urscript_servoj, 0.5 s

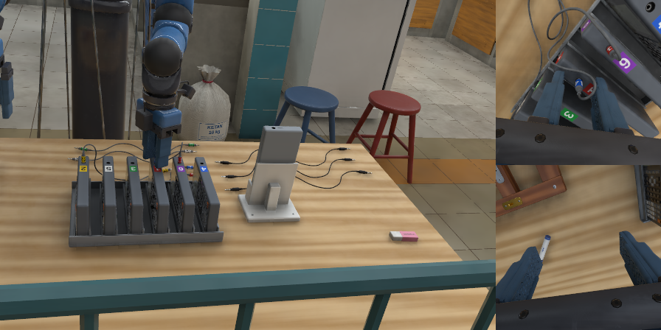R joints -11 33 80 0 -112 11, 605 -117 245, 0 0 -100, 0 100 0, 94. L joints -3 9 91 0 -100 -49, 492 197 109, 0 0 -100, 79 61 0, 34. Torso joints 802. Camera 1520 210 685, -86 16 -48, 10 98 14
servoj([-0.1860, 0.5702, 1.3928, -0.0001, -1.9632, 0.1860]) # right
rq_move(0) # right
servoj([-0.0462, 0.1565, 1.5879, -0.0017, -1.7456, -0.8634]) # left
rq_move(162) # left
set_torso([0.802])

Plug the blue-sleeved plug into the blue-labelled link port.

servoj([-0.0461, 0.1573, 1.5861, -0.0017, -1.7454, -0.8634]) # left
rq_move(248) # left
